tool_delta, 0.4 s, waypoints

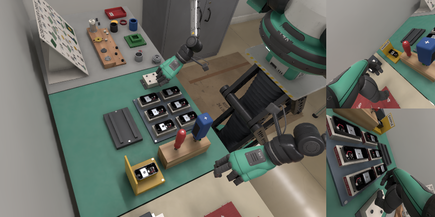R 82 741 700, -33 92 20, -57 -3 -82, 6, tips 17 32 106, 18 62 108, 7 44 74, -10 40 66, -21 39 60. L 259 585 232, 0 100 3, 98 0 20, 54, tips 15 -12 124, 23 -81 125, 6 -81 126, -10 -40 66, -21 -40 59. Base. Camera 1584, 9 80 59, 99 -11 0

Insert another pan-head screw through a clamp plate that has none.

R473453518502497504499t500500500i500500500m500500500r500500500l500500500 L500500500500500500501t500501500i500500500l500500500 B500500500
